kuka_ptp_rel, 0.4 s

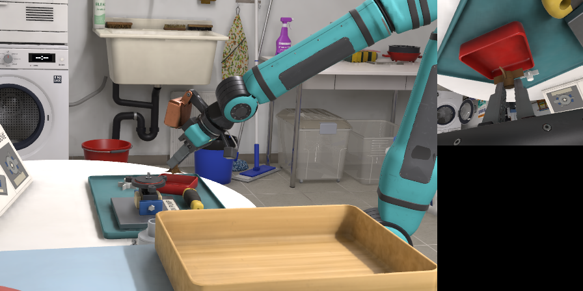R joints 22 -18 141 -36 19 47, 501 -222 789, 52 -42 -74, 62 78 0, 14. Camera 874 1430 1217, -27 -94 -22, -96 27 5

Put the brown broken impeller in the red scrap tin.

PTP_REL {A1 0.14, A2 0.02, A3 0.18, A4 -0.17, A5 -0.23, A6 0.10}
GRIP(0.0)
